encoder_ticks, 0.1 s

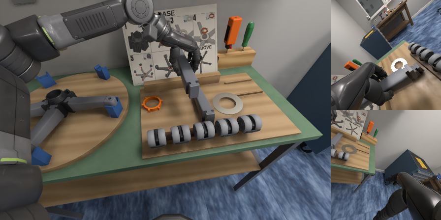R joints 127 88 -61 127 -79 105 -139, 328 -361 255, 0 0 -100, 100 0 0, 96, tips 15 -12 123, 21 106 124, 4 106 125, -13 107 122, -28 104 102. L joints 123 46 -102 90 120 -54 -22, 567 135 161, 6 -9 -99, -49 87 -11, 31, tips 16 -23 124, 21 -70 126, 4 -69 125, -13 -68 122, -27 -68 109. Torso joints 173. Base. Head 22 39. Camera 160 31 431, 60 29 -74, 36 -93 -7
3490,3048,1353,3496,1147,3238,463,96,15,-12,123,21,106,124,4,106,125,-13,107,122,-28,104,102,3449,2571,889,3076,3417,1439,1801,31,16,-23,124,21,-70,126,4,-69,125,-13,-68,122,-27,-68,109,173,0,0,2048,2296,2488

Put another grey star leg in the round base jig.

3492,3046,1355,3494,1148,3241,464,96,15,-12,123,21,106,124,4,106,125,-13,107,122,-28,104,102,3460,2569,884,3074,3424,1436,1800,17,16,-52,114,20,-53,121,5,-62,122,-12,-64,121,-27,-66,109,172,0,0,2048,2295,2488
